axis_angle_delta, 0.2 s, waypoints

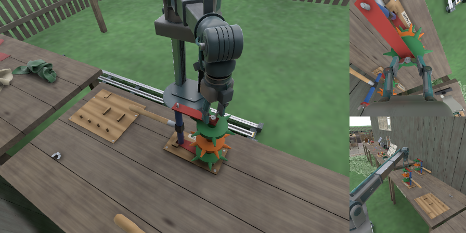R 758 527 1021, 0 0 -100, -85 52 0, 44. Base. Camera 1124 645 1465, -53 -38 -76, -51 86 -7

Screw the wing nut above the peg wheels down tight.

position: 0.0 0.0 0.0; rotation: -0.07 -0.07 1.00 0.3; gripper: 3.6
base: 0.0 0.0 0.0
